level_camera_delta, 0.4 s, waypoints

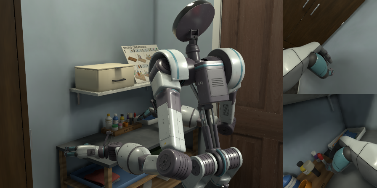R -11 642 2372, -81 56 17, 19 -3 98, 13, tips 22 34 153, 23 82 155, 9 55 93. L -380 620 1647, -77 18 62, 64 9 77, 22, tips 21 -37 154, 30 -80 155, 6 -79 155. Base. Camera 718, 0 19 98, 100 0 0

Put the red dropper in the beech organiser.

R595435419497539499499t500499500i499500500m500500500 L500500500500500500501t500500500i500500500m500501500 B500500500
